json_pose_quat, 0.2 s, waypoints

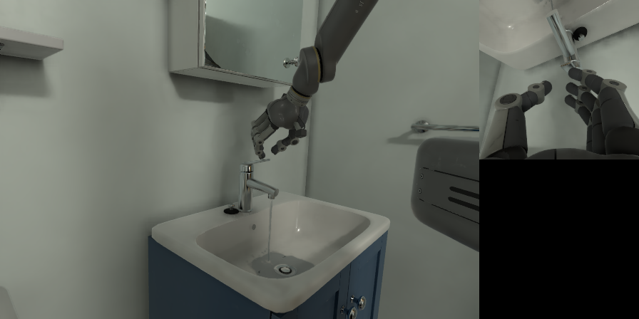R 722 203 1048, 57 27 -78, -25 96 15, 26, tips 0 -26 174, 30 25 177, 0 23 177, -30 23 177. Camera -112 365 1132, 99 -9 -15, -9 -100 4
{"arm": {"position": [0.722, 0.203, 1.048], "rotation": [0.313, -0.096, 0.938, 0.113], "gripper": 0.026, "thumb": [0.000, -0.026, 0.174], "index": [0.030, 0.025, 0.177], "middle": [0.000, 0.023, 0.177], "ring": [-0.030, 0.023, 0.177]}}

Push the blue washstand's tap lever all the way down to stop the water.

{"arm": {"position": [0.720, 0.200, 1.039], "rotation": [0.316, -0.097, 0.937, 0.110], "gripper": 0.034, "thumb": [0.000, -0.030, 0.176], "index": [0.030, 0.028, 0.178], "middle": [0.000, 0.028, 0.178], "ring": [-0.030, 0.028, 0.178]}}
